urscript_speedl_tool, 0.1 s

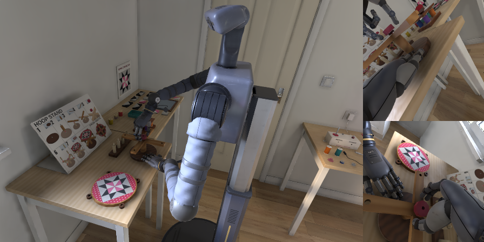R -163 674 1028, 0 100 1, -57 0 -82, 52, tips 16 13 124, 24 80 125, 7 80 125, -10 41 65, -22 39 59. L -76 824 918, -18 95 25, 54 31 -78, 31, tips 56 -104 74, 27 -145 95, 4 -153 102, -18 -145 97, -40 -124 84. Base. Camera 1650, 4 48 88, 100 -8 0

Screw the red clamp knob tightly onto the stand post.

speedl(in_tool([-0.002, -0.004, -0.002, 0.07, -0.02, -1.61]), a=5) # right
rq_move(117) # right
set_thumb([0.000, 0.000, 0.000]) # right
set_index([0.000, 0.000, 0.000]) # right
set_middle([0.000, 0.000, 0.000]) # right
set_ring([0.000, 0.000, 0.000]) # right
set_little([0.000, 0.000, 0.000]) # right
speedl(in_tool([0.000, 0.000, 0.000, 0.00, 0.00, 0.00]), a=5) # left
rq_move(213) # left
set_thumb([0.000, 0.000, 0.000]) # left
set_index([0.000, 0.000, 0.000]) # left
set_middle([0.000, 0.000, 0.000]) # left
set_ring([0.000, 0.000, 0.000]) # left
set_little([0.000, 0.000, 0.000]) # left
set_base([0.000, 0.000, 0.00])
